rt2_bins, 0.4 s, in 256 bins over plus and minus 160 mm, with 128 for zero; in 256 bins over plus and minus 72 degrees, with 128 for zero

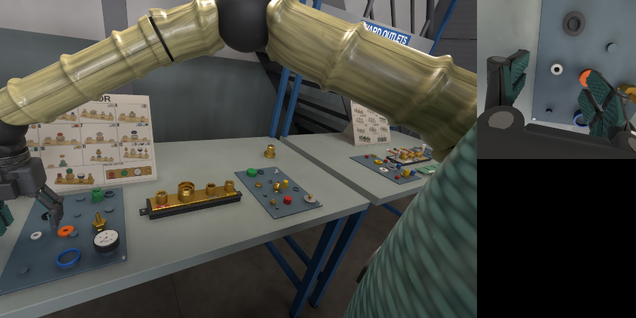R 721 350 934, 0 1 -100, -31 -95 -1, 80. Camera 181 255 1334, 66 -60 -45, -61 -78 14

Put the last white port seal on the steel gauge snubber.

0 128 128 111 128 128 128 180
